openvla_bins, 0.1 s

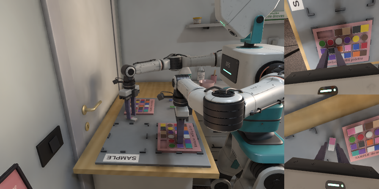R -62 118 1042, 5 94 34, 53 -32 79, 37. L 168 194 806, 5 94 35, 9 -35 93, 27. Base. Camera 509, -5 -94 -34

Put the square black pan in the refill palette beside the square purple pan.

128 130 129 128 128 128 75 128 129 128 128 128 128 45 128 128 128
